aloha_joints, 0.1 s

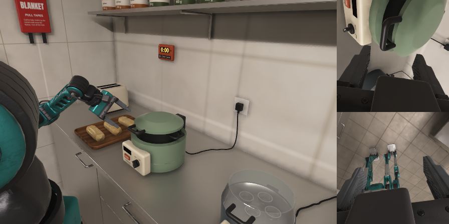R joints 142 28 -126 68 -47 102 -150, 483 -226 374, 0 0 -100, 0 -100 0, 94. L joints 144 101 -109 129 -115 98 -30, 371 485 280, 60 38 -70, 50 50 70, 70. Torso joints 232. Camera 584 -316 628, -2 93 -37, 100 4 2
[2.521, 1.764, -1.905, 2.248, -2.013, 1.708, -0.522, 0.74, 2.482, 0.492, -2.202, 1.193, -0.819, 1.772, -2.621, 1.00, 0.232]

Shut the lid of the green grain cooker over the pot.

[2.530, 1.744, -1.876, 2.240, -1.986, 1.739, -0.523, 0.74, 2.482, 0.492, -2.202, 1.193, -0.818, 1.772, -2.621, 1.00, 0.232]
